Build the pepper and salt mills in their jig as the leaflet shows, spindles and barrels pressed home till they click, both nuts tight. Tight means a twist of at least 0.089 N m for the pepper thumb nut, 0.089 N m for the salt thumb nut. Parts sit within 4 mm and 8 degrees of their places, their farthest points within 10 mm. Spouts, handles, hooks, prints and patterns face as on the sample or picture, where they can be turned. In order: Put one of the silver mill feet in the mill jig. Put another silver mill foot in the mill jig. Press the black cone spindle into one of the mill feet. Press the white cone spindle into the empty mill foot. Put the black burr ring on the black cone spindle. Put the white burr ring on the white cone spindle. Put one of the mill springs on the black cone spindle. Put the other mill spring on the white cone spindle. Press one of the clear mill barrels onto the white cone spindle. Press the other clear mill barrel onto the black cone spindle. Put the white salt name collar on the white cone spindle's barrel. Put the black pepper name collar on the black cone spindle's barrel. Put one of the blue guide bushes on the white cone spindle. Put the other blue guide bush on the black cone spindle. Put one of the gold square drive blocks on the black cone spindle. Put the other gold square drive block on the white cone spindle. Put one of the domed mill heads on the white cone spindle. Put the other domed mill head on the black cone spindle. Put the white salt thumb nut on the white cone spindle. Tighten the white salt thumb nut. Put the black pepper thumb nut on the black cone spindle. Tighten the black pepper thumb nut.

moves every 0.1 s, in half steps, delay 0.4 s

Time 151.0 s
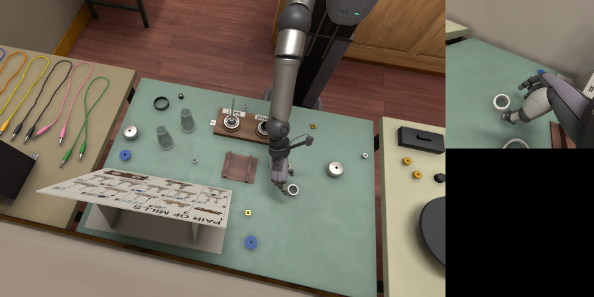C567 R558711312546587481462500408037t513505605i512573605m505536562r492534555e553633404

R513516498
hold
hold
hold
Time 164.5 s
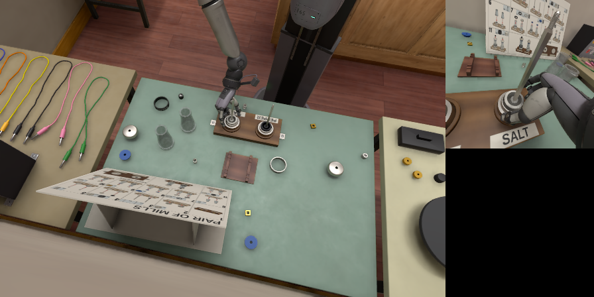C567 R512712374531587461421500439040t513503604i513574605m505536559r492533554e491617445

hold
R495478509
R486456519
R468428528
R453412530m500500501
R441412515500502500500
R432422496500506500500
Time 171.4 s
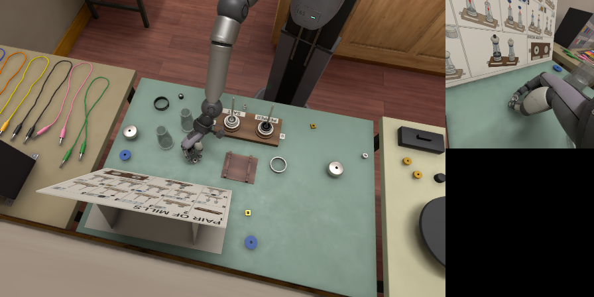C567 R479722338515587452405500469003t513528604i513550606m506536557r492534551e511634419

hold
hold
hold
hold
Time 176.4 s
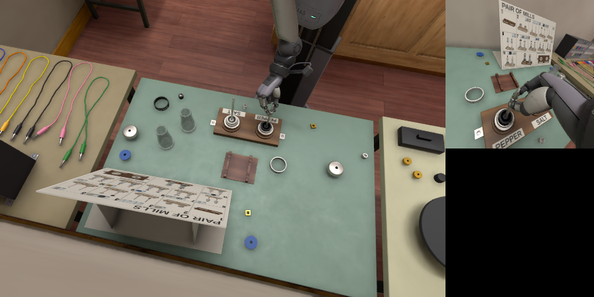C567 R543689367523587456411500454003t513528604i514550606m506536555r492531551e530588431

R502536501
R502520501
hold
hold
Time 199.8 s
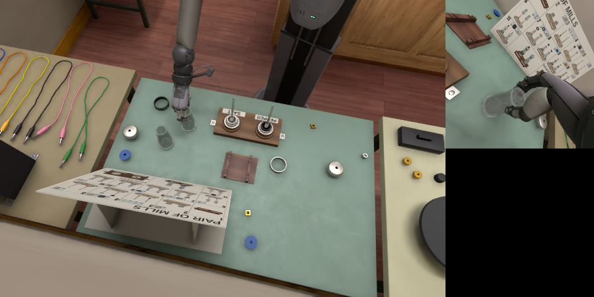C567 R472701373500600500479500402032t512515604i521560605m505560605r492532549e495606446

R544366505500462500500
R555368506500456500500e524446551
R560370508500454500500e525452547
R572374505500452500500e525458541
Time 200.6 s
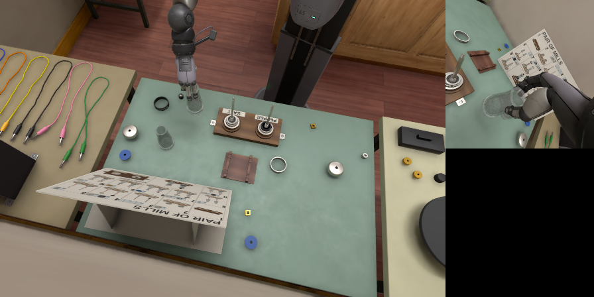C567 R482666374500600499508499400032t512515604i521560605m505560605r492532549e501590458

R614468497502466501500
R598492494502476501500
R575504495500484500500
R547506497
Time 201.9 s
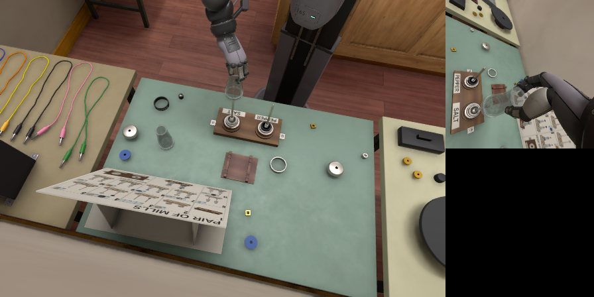C567 R513649374500600499546500411032t512515604i521560605m505560605r492532549e508581463

R502530501
R502542501
R502552501
R502576501
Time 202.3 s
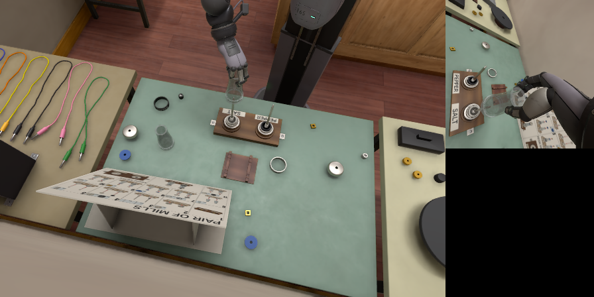C567 R513652373500600499546499411032t512515604i521560605m505560605r492532549e508582462

R502600501
R504618501
R502622499
R504608499
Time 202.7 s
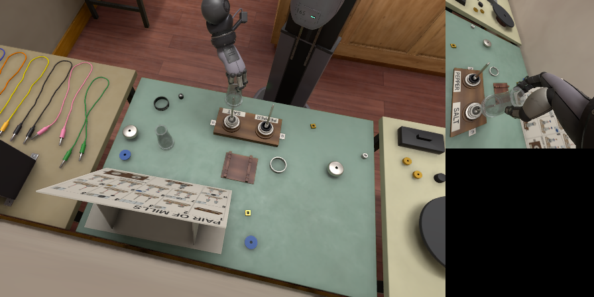C567 R513659373500600499546499411032t512515604i521560605m505560605r492532549e506584460

R504588501
R504562501
R504542501
R502522501
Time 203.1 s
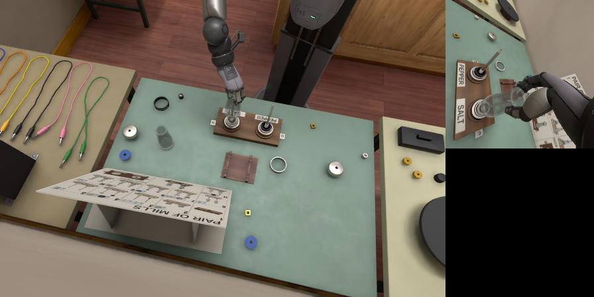C567 R513677373501600499546499411032t512515604i521560605m505560605r492532549e501591455

hold
hold
hold
hold
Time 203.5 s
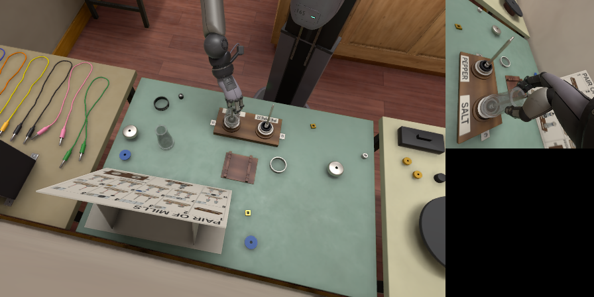C567 R513688373501600499546499411032t512515604i521560605m505560605r492532549e497597451

R504500501
R504504501
R504508501
R502512499
R502512499
R502512499
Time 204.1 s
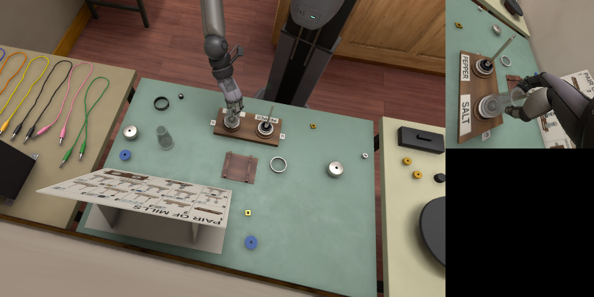C567 R513688373500600499546499411032t512515604i521560605m505560605r492532549e497598451

R502512501
R502514501
R502516501
R502520501
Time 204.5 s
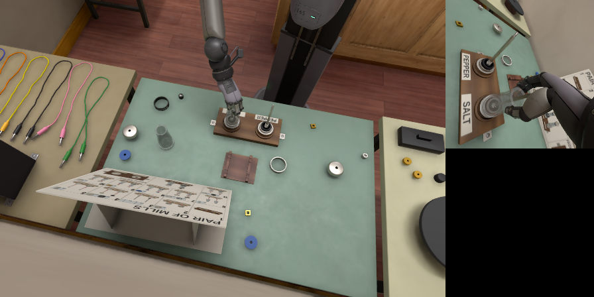C567 R513691373500600499546499411032t512515604i521560605m505560605r492532549e496600450

R502524501
R502528501
R499532502
R499536502
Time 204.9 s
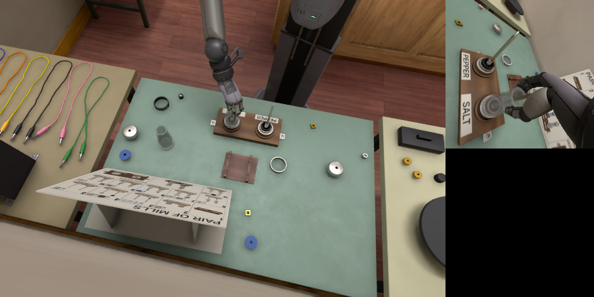C567 R513691373500600498546498411032t512515604i521559605m505560605r492532549e496600450

R499538502
R499542502
hold
R499530504
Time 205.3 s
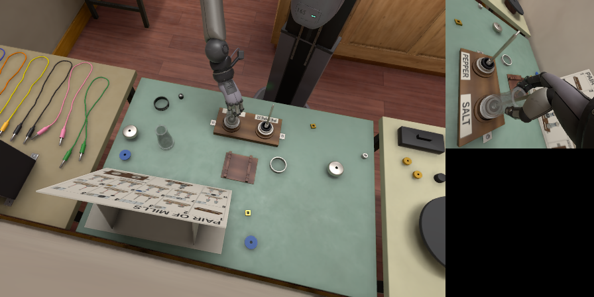C567 R513692373500600497546498411031t512514604i521558604m505559604r492532549e496601449

R499520502
R499516502
hold
hold
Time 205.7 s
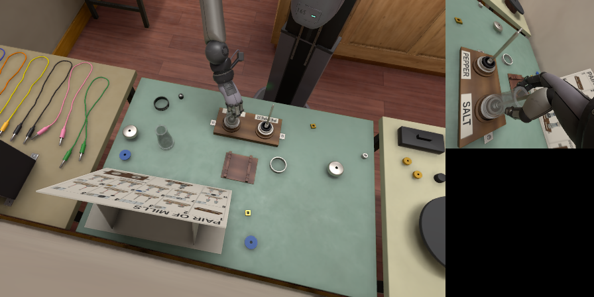C567 R513693373500600497546497411031t512514604i521558604m505558603r492532549e495602449

hold
R499508502
R499502502
R499500502
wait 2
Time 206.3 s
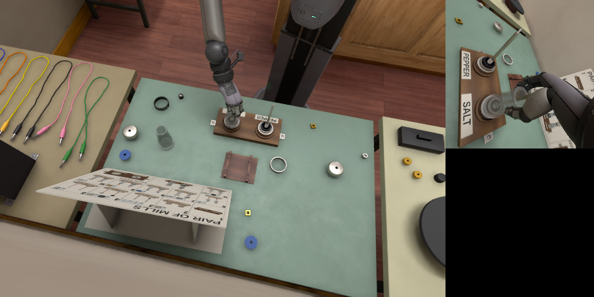C567 R513693373500600498546498411031t512514604i521558604m505558603r492532549e495602449

hold
Rt503527492i498488496m500488496
Rt501510499i499496499m500496499
Rt500499500i500501500m500501500
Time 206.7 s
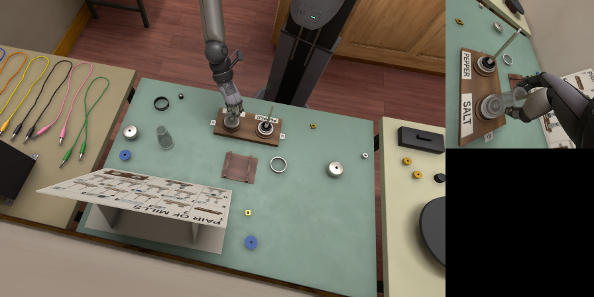C567 R513693373500600498546498411031t512514604i521558604m505558604r492532549e496601449

Rt500498500i500502500m500502500
Rt500497499i500503500m500503500
R502502501t500497499i500504500m500504500
Rt500490500i499513501m500514501r500501503
Rt501492501m501512501r500501504
Rt501495501r500501505
Ri499503500
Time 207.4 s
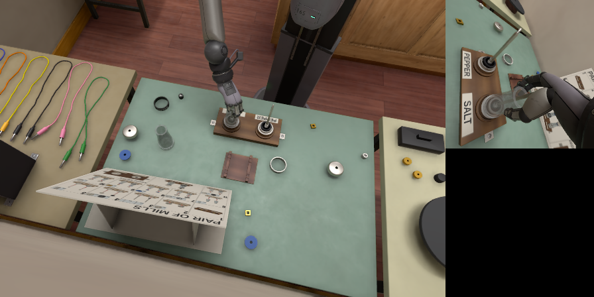C567 R513693373500600498546498411037t512511604i521561604m504561604r492532549e495601449

Rt500501500r500501502
Ri500501500
Rt500501500
Rr500500501
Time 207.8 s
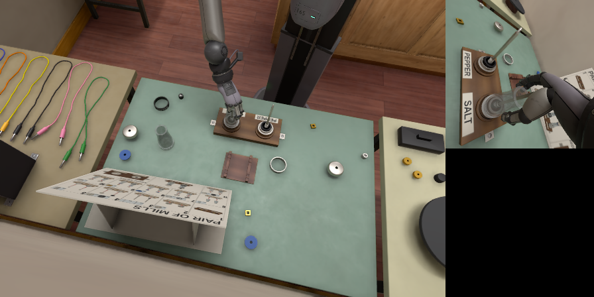C567 R513693373500600499546499411058t512503604i520573606m505573605r492533553e495602449

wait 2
R502472501
R500444500500502500500
R487416496500508500500
R471410491500514500500
R441420480500522500500
R413438471502526501500
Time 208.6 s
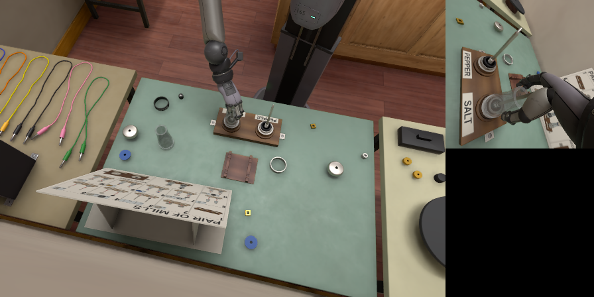C567 R513693373500600499546499411057t512504604i520574606m505574605r492534556e496601449

R386464463502532501500
R370490459502536501500
R364512459500538500500
R362530460500540500500
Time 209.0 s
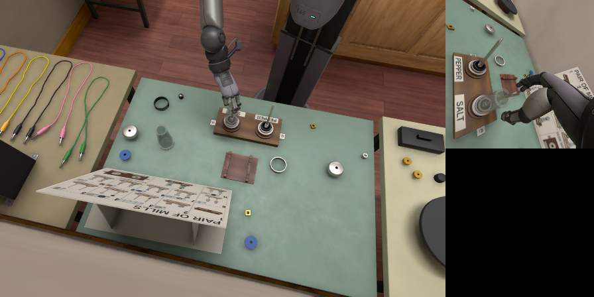C567 R509680372501600498541498409057t512504604i520574606m505574605r492534556e499594453

R365542461500538500500
R367548462500536500500
R371550463501532502500
R379548463501526502500
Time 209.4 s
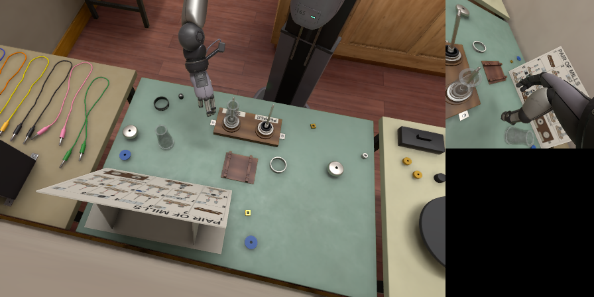C567 R489676366501600499523499403057t512504604i520574605m505574605r492534556e498597451

R401540468
R426530475499508502500
R456516487
hold
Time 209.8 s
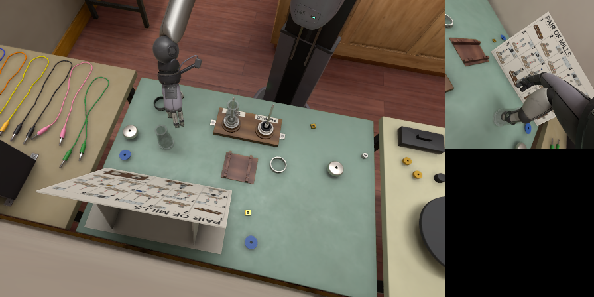C567 R467683360501600500503500400057t512504604i520574606m505574605r492534556e495609443

R494500498
hold
hold
hold
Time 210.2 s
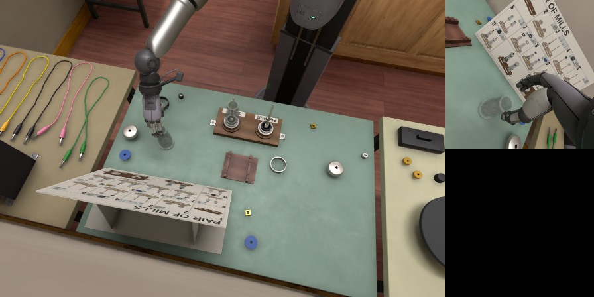C567 R453689355501600501496501400057t512504604i520574606m505574605r492534556e495625435

hold
R503516503
R503536505
R503550505
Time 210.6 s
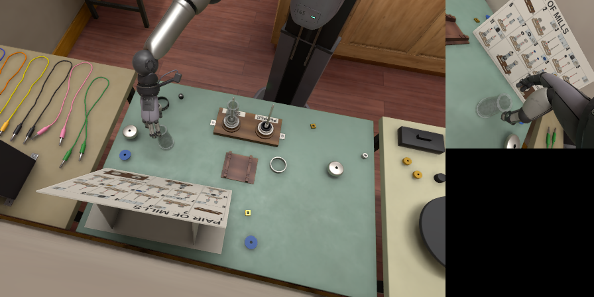C567 R452690355500600500496500400057t512504604i520574606m505574605r492534556e496627434

R501550502
R502542501
R504532501
R504518501
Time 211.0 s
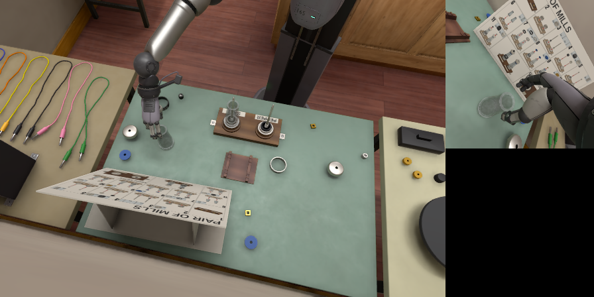C567 R452693355500600500496500400057t512504604i520574605m505574605r492534556e495628434

hold
hold
hold
hold
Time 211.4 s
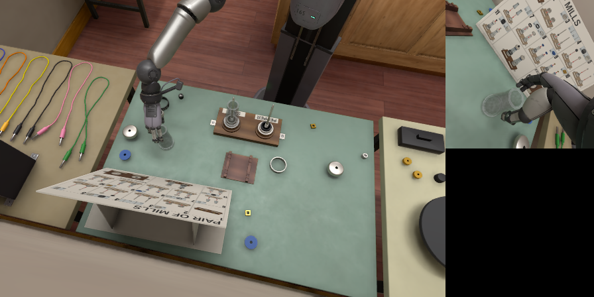C567 R452700355500600500496500400057t512504604i520574606m505574605r492534556e496634433

Rt500505500i500496500m500495501
hold
Rt500505500i500496500m500495500
Rt500505500i500496500m500495500
Rt500505500i500495500m500495500
Rt500505500i500495500m500495500
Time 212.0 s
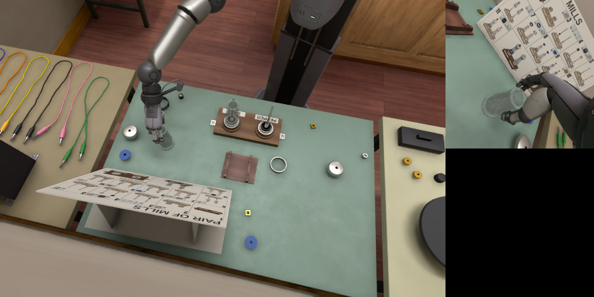C567 R452701355500600500496500400056t513505604i520573606m505573605r492534556e496634433

Rt500504500i500495500m500495500
Rt500504500i500495500m500495500
Rt500504500i500494500m500499500
Rt500499500i500494500
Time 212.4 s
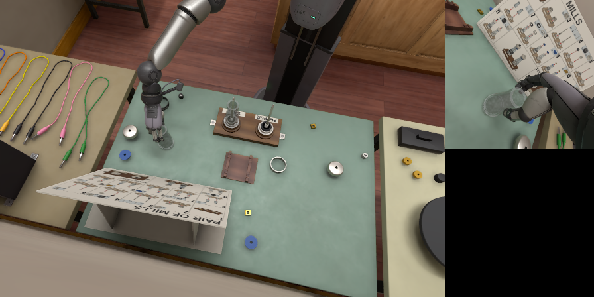C567 R452701355500600500496500400043t513511604i520568606m505566605r492534556e496634433

Rt500507499i499497499m500496498
Rt502521495i499491497m500489496r500500498
Rt503528493i498489497m500487496
Ri499488497r500500497
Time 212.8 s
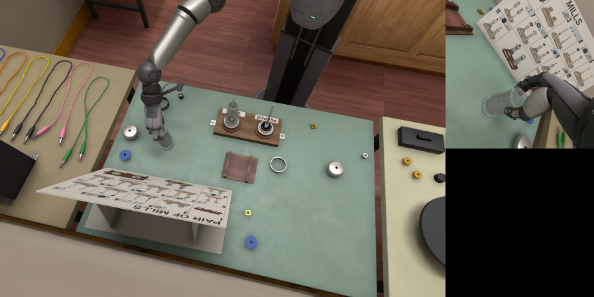C567 R452701355500600500496500400036t513514605i520562606m505563606r492534556e496634433

Rt502526493i498488497m499487496
Ri498487497m499486496r500500498
Rt502527492r500500498
hold
Rt502528491i499486497m500486495r500500498
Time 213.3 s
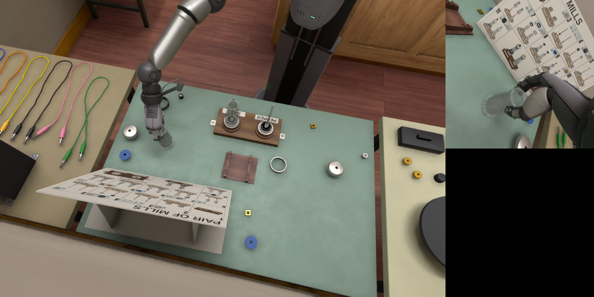C567 R452701355500600500496500400033t513516604i520561605m506561605r492534554e496634433

Rt502529491m500485495r500500498
Rr500497500
Ri498486496
hold
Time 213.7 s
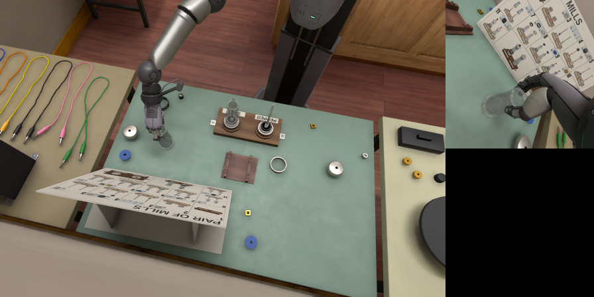C567 R452701355500600500496500400033t513516604i520561605m505561605r492534551e496634433

hold
hold
Rt503529490
hold
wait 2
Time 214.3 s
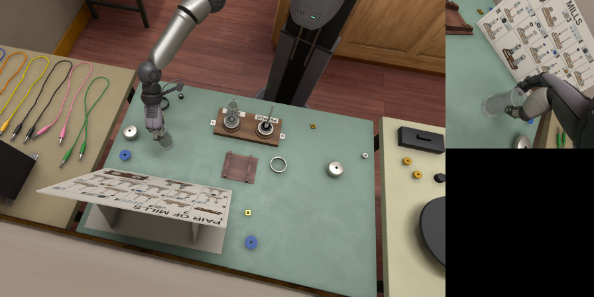C567 R452701355500600500496500400032t513516604i520560605m505561605r492531551e496634433

hold
R504472501
R510446501
R530420503
R554410508
R583404510
R601402512
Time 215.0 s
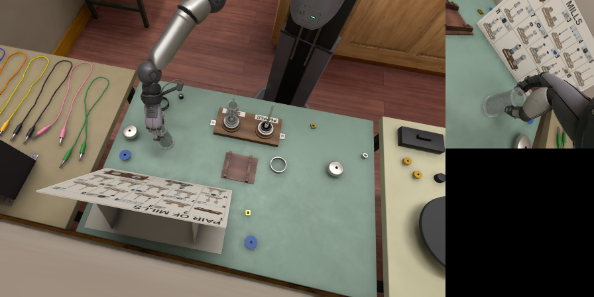C567 R452700355500600500496500400032t513516604i520561605m505561605r492531551e496634433

R613404513500496500500
R619406513500488500500
R622410512500476500500
R624412511500466500500
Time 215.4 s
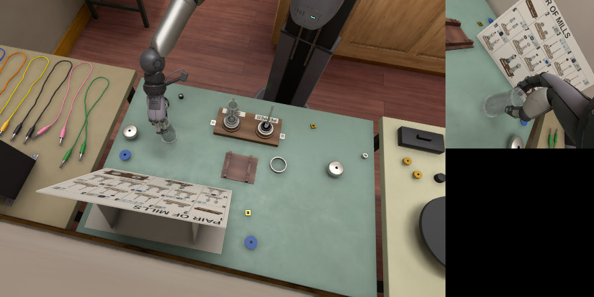C567 R459687356500600500496500400032t513516604i520561605m505561605r492531551e495617437

R627414509502458501500
R627416507502454501500e534446525
R632420507502452501500e533454521
R634424507501452498500e532460518
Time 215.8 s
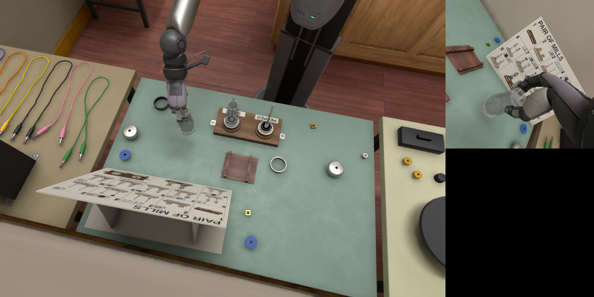C567 R477672358500600499501499400032t513516604i520561605m505561605r492531551e501599443

R636430508501456498500
R637436510501464498500
R640448513500476500500
R643460518
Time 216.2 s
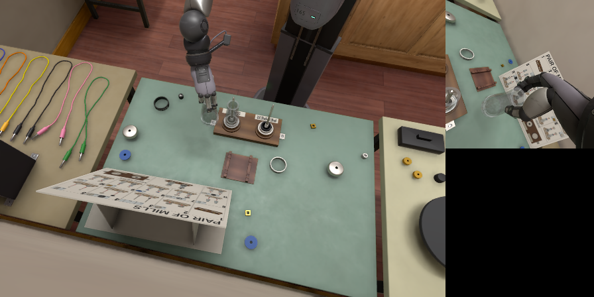C567 R496659359499600500524500403032t513516604i520561605m505561605r492531551e507589448

R641480526
R631498531
R605510532
R575516527
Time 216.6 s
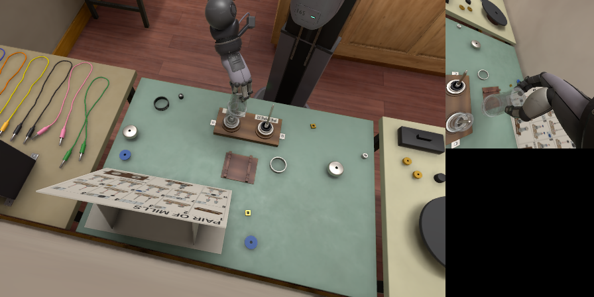C567 R518649360500600500544500410032t513516604i520561605m505561605r492531551e513583450

R545512518
hold
hold
hold
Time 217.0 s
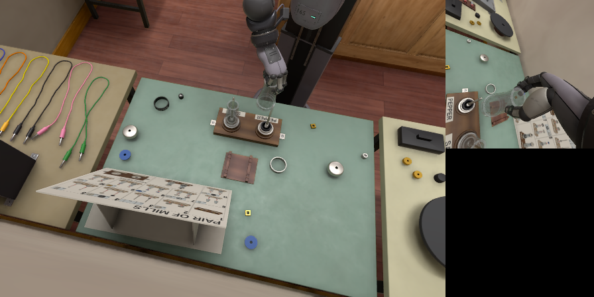C567 R539647364499600500546500411032t513516604i520561605m505561605r492531551e522576453

hold
R504504501498500501500
R506510502
R506514502497500503500
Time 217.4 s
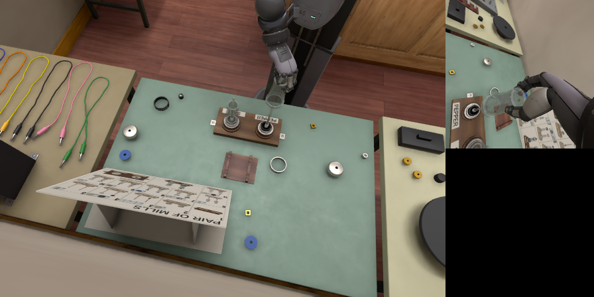C567 R544649367500600500546500411032t513516604i520561605m505561605r492531551e525575454

R504516501
R502522501
R502528501
R502540501
R502552501
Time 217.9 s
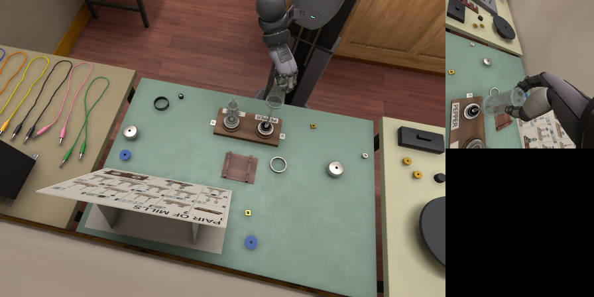C567 R544650367499600499546499411032t513516604i520561605m505561605r492531551e525575454

R502576501
R502598501
R501618498
R502624501
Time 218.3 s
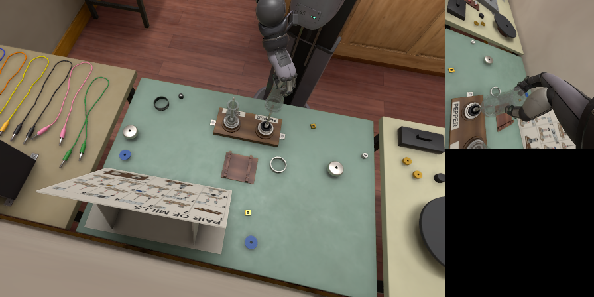C567 R545654367498600498546499411032t513516604i520561605m505561605r492531551e524576452

R502614501
R502592501
R502566501
R502542501
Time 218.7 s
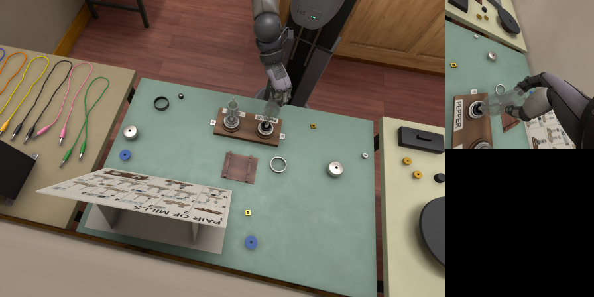C567 R545668367499600498546499411032t513516604i520561605m505561605r492531551e521581445

R502522501
hold
hold
hold
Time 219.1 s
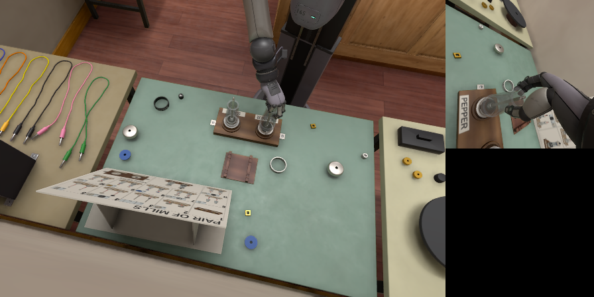C567 R544685367499600498546499411032t513516604i520561605m505561605r492531551e517589437

hold
R502500501
R502506501
R502510501
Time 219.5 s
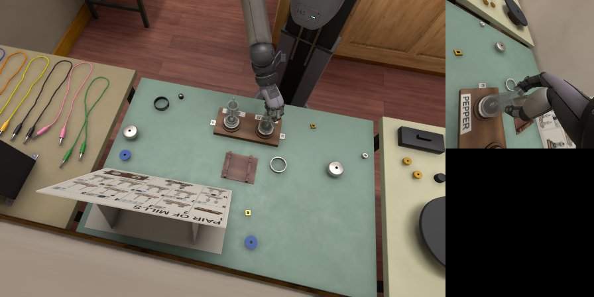C567 R544688367498600498546499411032t513516604i520561605m505561605r492531551e516591436

R502512501
R502512501
R502512501
R502512501
R502514501
R502516501
